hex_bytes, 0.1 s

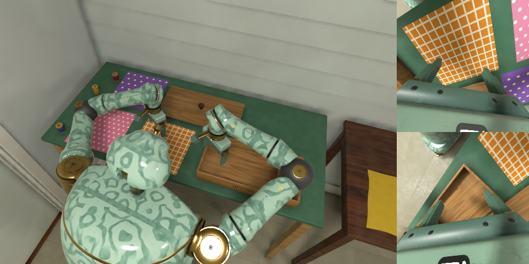R 84 855 536, 0 100 -1, -58 0 82, 95. L -162 921 709, 0 100 0, -58 0 81, 96. Base. Camera 1035, 2 80 60, 100 -3 0

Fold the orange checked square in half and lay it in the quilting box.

8338A48408167FD8E329E83783B7FF8038048E52A2800800800
